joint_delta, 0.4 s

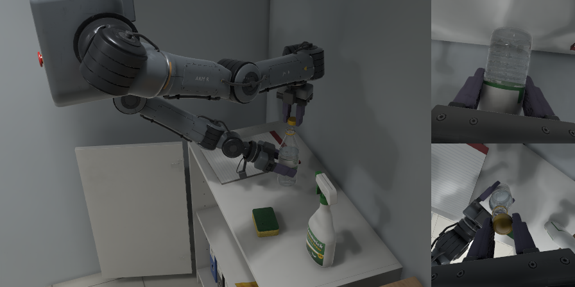R joints 56 -17 -25 27 -64 -77 -129, 574 56 627, 0 0 -100, 64 -77 0, 30. L joints 7 -10 -1 52 -11 3 -17, 579 59 444, 86 -30 -42, 33 94 0, 58. Torso joints 673. Base. Camera -56 -1197 1547, 24 77 -59, 95 -31 -3

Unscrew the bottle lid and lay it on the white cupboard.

R393498590645420370801494 L366530507664463473517495 B500500500
